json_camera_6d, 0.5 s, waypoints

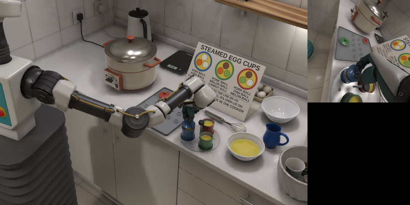R 155 80 1821, 0 81 59, -34 -55 76, 6, tips 16 37 123, 24 58 125, 6 58 124, -10 43 56, -22 42 51. Base. Camera 1236, 0 -81 -59
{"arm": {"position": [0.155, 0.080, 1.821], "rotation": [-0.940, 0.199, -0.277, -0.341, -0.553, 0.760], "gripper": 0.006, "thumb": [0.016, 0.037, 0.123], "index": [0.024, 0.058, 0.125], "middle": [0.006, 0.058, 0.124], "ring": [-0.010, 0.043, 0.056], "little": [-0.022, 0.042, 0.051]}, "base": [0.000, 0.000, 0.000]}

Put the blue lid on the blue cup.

{"arm": {"position": [0.155, 0.088, 1.828], "rotation": [-0.940, 0.199, -0.276, -0.341, -0.553, 0.760], "gripper": 0.000, "thumb": [0.017, 0.049, 0.119], "index": [0.023, 0.052, 0.123], "middle": [0.006, 0.053, 0.122], "ring": [-0.011, 0.042, 0.056], "little": [-0.021, 0.042, 0.051]}, "base": [0.000, 0.001, 0.000]}
